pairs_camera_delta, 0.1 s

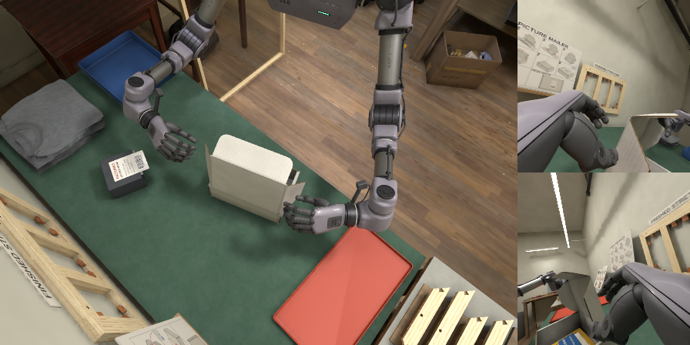R -204 -84 988, 86 40 31, 4 55 -83, 43, tips 15 18 124, 23 76 125, 5 76 125, -13 77 122, -34 76 110. L 97 84 900, -77 -27 57, 63 -35 69, 43, tips 15 -18 124, 23 -76 125, 5 -76 125, -13 -77 122, -34 -77 110. Base. Camera 1047, 3 -43 -90

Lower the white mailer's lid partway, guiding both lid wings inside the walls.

R: position x=-7 y=+34 z=-38 rotation rx=+3.5 ry=+1.0 rz=+0.2 grip=+1 thumb thumb_x=+0 thumb_y=+0 thumb_z=+0 index index_x=+0 index_y=+0 index_z=+0 middle middle_x=+0 middle_y=+0 middle_z=+0 ring ring_x=+0 ring_y=+0 ring_z=+0 little little_x=+0 little_y=+0 little_z=+0 | L: position x=+1 y=-1 z=-4 grip=+1 thumb thumb_x=+0 thumb_y=+0 thumb_z=+0 index index_x=+0 index_y=+0 index_z=+0 middle middle_x=+0 middle_y=+0 middle_z=+0 ring ring_x=+0 ring_y=+0 ring_z=+0 little little_x=+0 little_y=+0 little_z=+0 | base forward=+0 left=+0 turn_left=+0.0
